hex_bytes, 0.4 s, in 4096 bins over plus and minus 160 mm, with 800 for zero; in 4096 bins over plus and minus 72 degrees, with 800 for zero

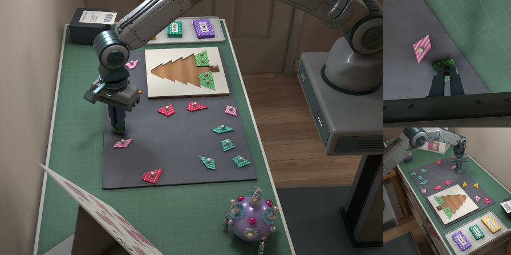R -166 889 1001, 0 100 1, -90 0 44, 8. Camera 924, 2 67 74, 100 -3 0

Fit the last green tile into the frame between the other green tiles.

6EC7C169C8007FE889F2F
